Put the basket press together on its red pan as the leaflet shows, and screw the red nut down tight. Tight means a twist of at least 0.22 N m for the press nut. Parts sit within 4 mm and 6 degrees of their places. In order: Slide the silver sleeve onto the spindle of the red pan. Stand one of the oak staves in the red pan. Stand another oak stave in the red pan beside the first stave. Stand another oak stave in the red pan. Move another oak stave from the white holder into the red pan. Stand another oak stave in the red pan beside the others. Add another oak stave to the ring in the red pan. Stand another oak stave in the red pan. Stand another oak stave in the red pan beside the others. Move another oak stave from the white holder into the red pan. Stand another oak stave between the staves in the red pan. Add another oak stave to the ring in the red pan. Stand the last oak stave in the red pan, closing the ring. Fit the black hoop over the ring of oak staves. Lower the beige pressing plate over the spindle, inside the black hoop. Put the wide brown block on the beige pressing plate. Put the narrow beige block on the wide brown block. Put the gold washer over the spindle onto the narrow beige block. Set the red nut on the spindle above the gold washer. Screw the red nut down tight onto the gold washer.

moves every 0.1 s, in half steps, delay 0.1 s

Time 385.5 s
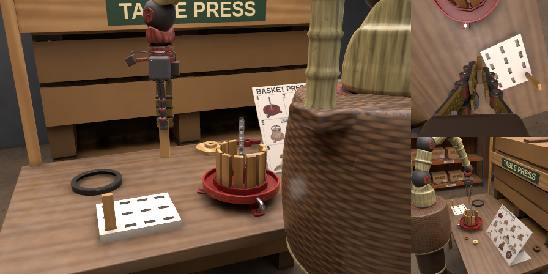C518 R474569498499600500487500401010e526413461

R600464542501532497500
R601464539501532497500
R601464534501530497500
R603464531501530497500
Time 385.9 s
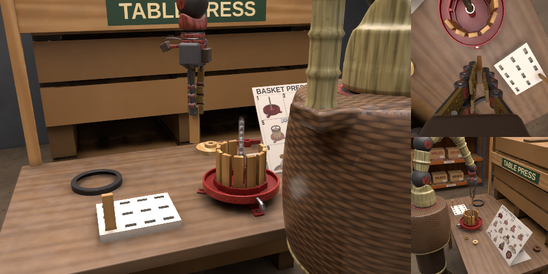C518 R495562507499600500465499406010e540406462

R605464525501528497500
R608466519502528499500
R609474509502526499500
R607488501499524498500
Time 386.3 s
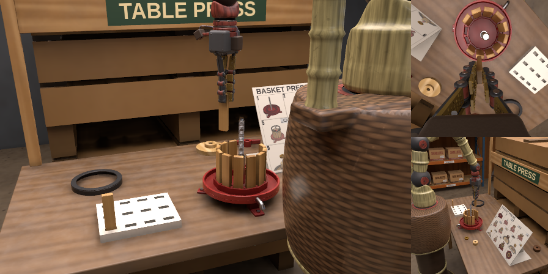C518 R517555512499600501446500416010e553399460

R589526497498520497500
R566566499501518497500
R537596500501514497500
R513602499
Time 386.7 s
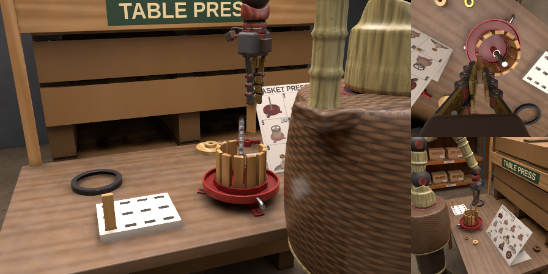C518 R533563512499600500435499424010e556405467

R503590498502502499500
R502572496
R502550496
R505536497
